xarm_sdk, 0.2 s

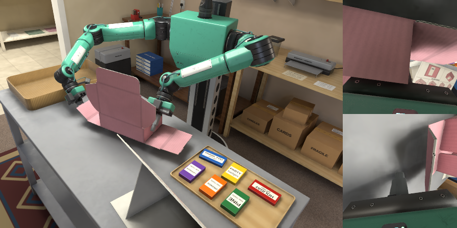R 701 -288 843, 14 66 -74, -1 75 67, 0. L 693 79 902, 71 3 -70, -3 100 1, 2. Base. Camera 1412 531 1528, -75 -38 -55, -49 87 6
right.set_servo_cartesian([700.5, -287.7, 842.6, 137.9, 6.5, 175.1])
right.set_gripper_position(0)
left.set_servo_cartesian([693.0, 79.3, 901.7, 179.1, 45.2, -179.1])
left.set_gripper_position(18)
base.move(0.0, 0.0, 0.0)

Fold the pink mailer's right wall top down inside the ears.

right.set_servo_cartesian([700.5, -260.1, 846.2, 135.1, 6.4, 174.8])
right.set_gripper_position(2)
left.set_servo_cartesian([693.1, 78.9, 901.0, 179.3, 45.3, -178.9])
left.set_gripper_position(0)
base.move(0.0, -0.1, 0.0)
